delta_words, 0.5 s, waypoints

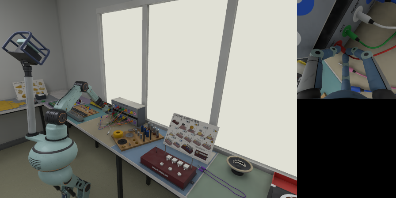R -440 803 1846, 51 78 36, -45 60 -66, 12, tips 0 -25 146, 8 1 144, -10 2 145. Base. Camera 857, 1 31 95, 100 -2 0

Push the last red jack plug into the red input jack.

R left 10 up 12 near 9 ccw 1 tipleft 1 open 14t500505500i509509503m491508502 B500500500
